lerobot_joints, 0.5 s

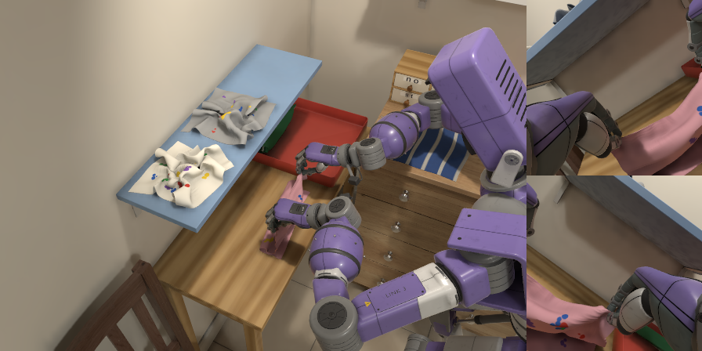R joints 98 34 -80 115 8 -75 77, 596 -27 125, 45 6 -89, 88 12 46, 0, tips 15 44 122, 21 57 125, 4 54 124, -12 52 122. L joints 100 53 -84 126 12 -81 86, 565 167 118, 40 6 -92, -91 -12 -40, 0, tips 16 -45 122, 21 -57 125, 4 -53 124, -12 -51 121. Torso joints 342. Base. Camera 145 840 1168, 38 -56 -73, -85 -53 -4
{"right_j1.pos": 97.9, "right_j2.pos": 34.2, "right_j3.pos": -79.9, "right_j4.pos": 115.2, "right_j5.pos": 8.3, "right_j6.pos": -74.7, "right_j7.pos": 76.9, "right_grip.pos": 0, "right_thumb_x.pos": 15.2, "right_thumb_y.pos": 43.8, "right_thumb_z.pos": 122.1, "right_index_x.pos": 20.9, "right_index_y.pos": 57.2, "right_index_z.pos": 125.0, "right_middle_x.pos": 4.2, "right_middle_y.pos": 54.4, "right_middle_z.pos": 124.1, "right_ring_x.pos": -12.4, "right_ring_y.pos": 51.8, "right_ring_z.pos": 121.6, "left_j1.pos": 100.5, "left_j2.pos": 52.9, "left_j3.pos": -83.6, "left_j4.pos": 126.0, "left_j5.pos": 12.4, "left_j6.pos": -81.2, "left_j7.pos": 86.2, "left_grip.pos": 0, "left_thumb_x.pos": 15.9, "left_thumb_y.pos": -45.5, "left_thumb_z.pos": 121.9, "left_index_x.pos": 20.9, "left_index_y.pos": -56.8, "left_index_z.pos": 125.5, "left_middle_x.pos": 4.3, "left_middle_y.pos": -52.8, "left_middle_z.pos": 123.6, "left_ring_x.pos": -12.1, "left_ring_y.pos": -50.7, "left_ring_z.pos": 121.4, "t1.pos": 341.6, "forward.pos": 0.0, "left.pos": 0.0, "turn_left.pos": 0.0}

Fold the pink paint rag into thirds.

{"right_j1.pos": 101.5, "right_j2.pos": 31.7, "right_j3.pos": -79.4, "right_j4.pos": 107.6, "right_j5.pos": 12.2, "right_j6.pos": -69.0, "right_j7.pos": 74.2, "right_grip.pos": 0, "right_thumb_x.pos": 17.3, "right_thumb_y.pos": 58.7, "right_thumb_z.pos": 115.7, "right_index_x.pos": 20.2, "right_index_y.pos": 45.4, "right_index_z.pos": 120.6, "right_middle_x.pos": 4.7, "right_middle_y.pos": 50.9, "right_middle_z.pos": 122.8, "right_ring_x.pos": -12.4, "right_ring_y.pos": 51.8, "right_ring_z.pos": 121.7, "left_j1.pos": 102.2, "left_j2.pos": 52.5, "left_j3.pos": -82.3, "left_j4.pos": 122.5, "left_j5.pos": 11.0, "left_j6.pos": -79.3, "left_j7.pos": 85.7, "left_grip.pos": 0, "left_thumb_x.pos": 18.0, "left_thumb_y.pos": -60.4, "left_thumb_z.pos": 115.0, "left_index_x.pos": 20.0, "left_index_y.pos": -43.4, "left_index_z.pos": 120.2, "left_middle_x.pos": 4.6, "left_middle_y.pos": -50.7, "left_middle_z.pos": 122.3, "left_ring_x.pos": -12.2, "left_ring_y.pos": -50.7, "left_ring_z.pos": 121.4, "t1.pos": 340.8, "forward.pos": 0.1, "left.pos": 0.0, "turn_left.pos": 0.0}
